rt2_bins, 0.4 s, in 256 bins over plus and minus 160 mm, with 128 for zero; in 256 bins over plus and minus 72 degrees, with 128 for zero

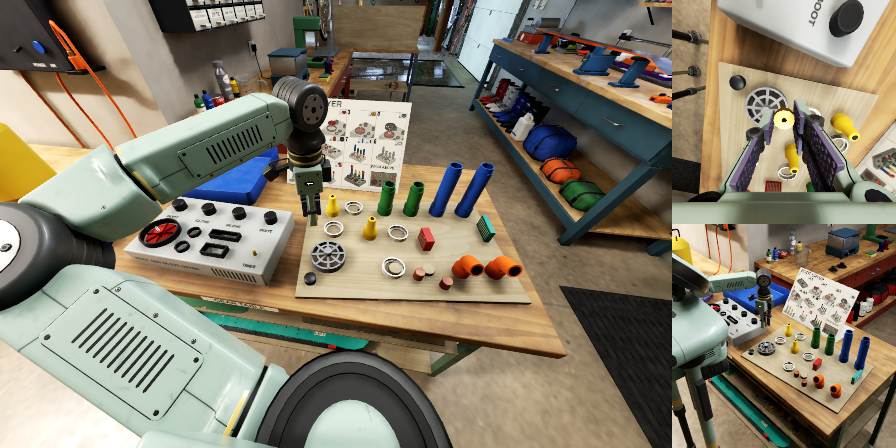R 612 130 147, 1 0 -100, 95 32 0, 23. Base. Camera 235 12 518, 69 11 -72, 16 -99 0

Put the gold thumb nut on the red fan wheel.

0 119 190 130 128 129 158 211 128 128 128
